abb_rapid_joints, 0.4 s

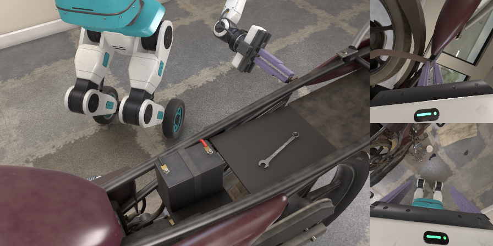R joints 151 2 -115 70 -27 97 -122, 372 10 1042, 0 0 -100, 0 -100 0, 128. L joints 75 117 -127 122 -40 -70 77, 285 699 763, 60 79 -7, -37 35 86, 9. Torso joints 153. Camera 1054 698 1354, -65 -25 -72, -31 95 -5
T_ROB_R: MoveAbsJ [150.9,2.3,-114.8,70.4,-27.4,97.5,-122.0], vmax, fine, tool0;
T_ROB_R: g_MoveTo 128.0;
T_ROB_L: MoveAbsJ [75.4,117.4,-126.7,122.2,-40.1,-70.2,76.7], vmax, fine, tool0;
T_ROB_L: g_MoveTo 8.8;
Set_torso [152.6];

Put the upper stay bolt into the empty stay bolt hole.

T_ROB_R: MoveAbsJ [150.7,2.2,-114.9,70.1,-27.4,97.5,-122.1], vmax, fine, tool0;
T_ROB_L: MoveAbsJ [75.8,116.1,-126.6,122.1,-39.5,-70.6,76.2], vmax, fine, tool0;
T_ROB_L: g_MoveTo 0.0;
